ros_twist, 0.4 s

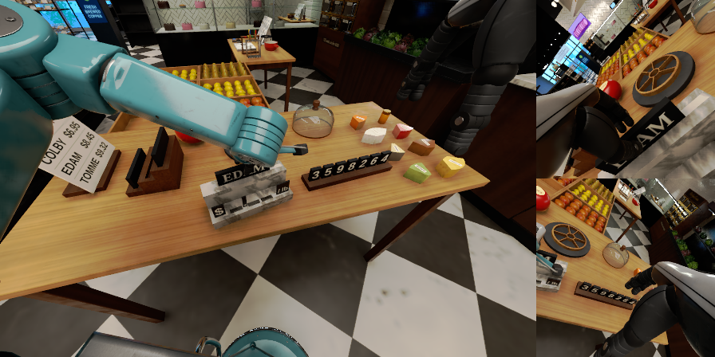R 391 -140 352, 1 0 -100, 100 1 1, 96, tips 15 -11 123, 21 104 125, 4 105 125. L 508 125 128, 14 14 -98, -82 -54 -20, 25, tips 15 -27 124, 21 -67 126, 4 -67 125. Base. Camera 173 12 446, 68 10 -73, 14 -99 0

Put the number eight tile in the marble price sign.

right_twist: {linear: {x: 0.103, y: -0.021, z: -0.101}, angular: {x: 0.03, y: -0.11, z: 0.18}}
right_gripper: {position: 0.061}
right_thumb: {thumb_x: 0.001, thumb_y: 0.042, thumb_z: 0.001}
right_index: {index_x: 0.000, index_y: -0.043, index_z: 0.001}
right_middle: {middle_x: 0.000, middle_y: -0.041, middle_z: 0.000}
left_twist: {linear: {x: -0.002, y: 0.015, z: 0.131}, angular: {x: 0.00, y: 0.00, z: -0.02}}
left_gripper: {position: 0.054}
left_thumb: {thumb_x: 0.000, thumb_y: 0.028, thumb_z: 0.000}
left_index: {index_x: 0.000, index_y: -0.028, index_z: 0.000}
left_middle: {middle_x: 0.000, middle_y: -0.028, middle_z: 0.000}
cmd_vel: {linear: {x: 0.000, y: 0.000}, angular: {z: 0.000}}
